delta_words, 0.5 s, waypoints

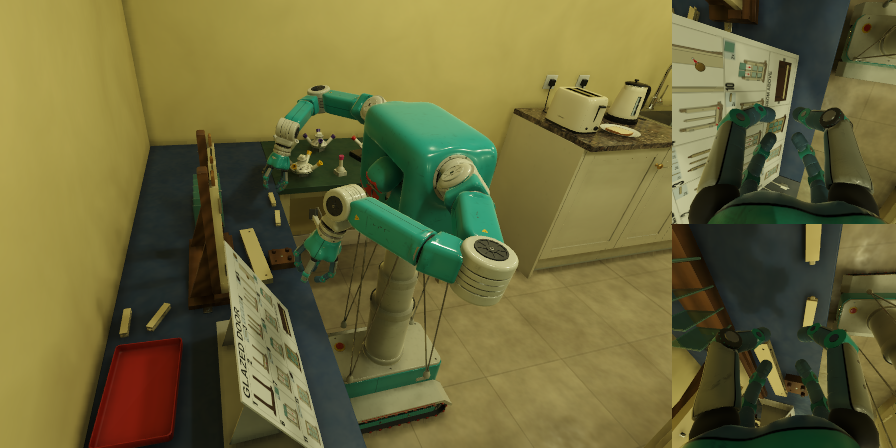R -183 697 1289, -23 95 -22, 83 7 -55, 44, tips 0 -29 123, 29 0 123, 0 28 123, -29 0 123. L -18 605 712, -31 95 7, 36 5 93, 30, tips 0 22 124, 22 0 123, 0 -22 123, -22 0 123. Base. Camera 1585, 4 55 84, 100 -7 0

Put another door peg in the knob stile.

R right 4 down 11 near 41 tipaway 1 tipright 1 close 13t500507500i491500500m500493500r509500500 L right 0 open 1i500500501m500499500r500500500 B500500500
